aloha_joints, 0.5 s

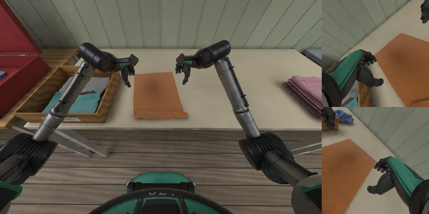R joints 43 20 -24 106 27 -83 16, 586 -100 118, 10 11 -99, 95 29 13, 62, tips 15 8 125, 21 85 125, 4 85 125, -13 86 122, -28 88 109. L joints 43 33 -29 113 28 -83 35, 567 149 119, 12 -8 -99, -99 7 -12, 62, tips 15 -9 125, 21 -85 125, 4 -85 125, -12 -86 121, -27 -88 109. Torso joints 221. Base. Head 0 45. Camera 146 0 461, 59 0 -81, 0 -100 0
[0.744, 0.583, -0.502, 1.980, 0.489, -1.453, 0.614, 0.64, 0.015, -0.009, 0.125, 0.021, -0.085, 0.125, 0.004, -0.085, 0.125, -0.012, -0.086, 0.121, -0.027, -0.088, 0.109, 0.744, 0.341, -0.413, 1.846, 0.478, -1.445, 0.282, 0.65, 0.015, 0.008, 0.125, 0.021, 0.085, 0.125, 0.004, 0.085, 0.125, -0.013, 0.086, 0.122, -0.028, 0.088, 0.109, 0.221, 0.000, 0.000, 0.000, 0.002, 0.786]

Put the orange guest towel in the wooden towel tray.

[0.876, 0.431, -0.587, 1.646, 0.454, -1.411, 0.574, 0.64, 0.015, -0.009, 0.125, 0.021, -0.085, 0.125, 0.004, -0.085, 0.125, -0.012, -0.086, 0.121, -0.027, -0.088, 0.109, 0.919, 0.207, -0.530, 1.466, 0.430, -1.363, 0.299, 0.64, 0.015, 0.008, 0.124, 0.021, 0.085, 0.125, 0.004, 0.085, 0.125, -0.013, 0.086, 0.122, -0.028, 0.088, 0.109, 0.221, 0.000, 0.000, 0.000, 0.002, 0.785]
